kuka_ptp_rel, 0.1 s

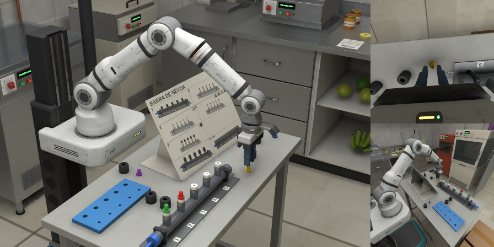R joints -9 44 84 0 52 9, 672 100 44, -1 0 -100, 0 -100 0, 23. Torso joints 495. Camera 1303 -1326 987, -47 75 -46, 85 53 -1

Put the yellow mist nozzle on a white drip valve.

PTP_REL {A1 -0.05, A2 0.47, A3 0.27, A4 0.00, A5 -0.73, A6 0.05}
GRIP(23.2)
